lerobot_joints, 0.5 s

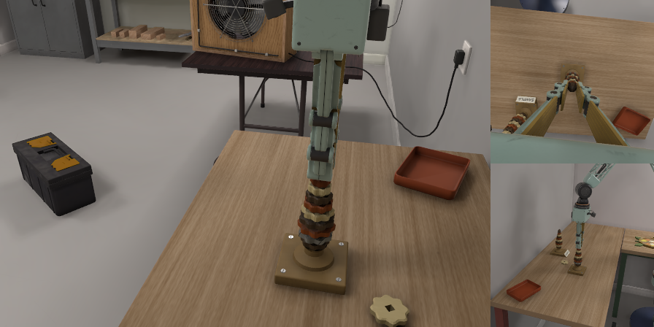R joints -27 33 109 0 38 30, 667 331 1019, 0 0 -100, 5 100 0, 22. Torso joints 151. Base. Camera 690 -229 1323, -20 85 -49, 97 23 0
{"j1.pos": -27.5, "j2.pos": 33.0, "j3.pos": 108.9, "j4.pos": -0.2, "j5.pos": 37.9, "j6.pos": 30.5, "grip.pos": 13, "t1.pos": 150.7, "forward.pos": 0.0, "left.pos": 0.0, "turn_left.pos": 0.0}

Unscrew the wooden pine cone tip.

{"j1.pos": -27.4, "j2.pos": 33.0, "j3.pos": 108.8, "j4.pos": 0.3, "j5.pos": 38.2, "j6.pos": -16.9, "grip.pos": 11, "t1.pos": 150.7, "forward.pos": 0.0, "left.pos": 0.0, "turn_left.pos": 0.0}
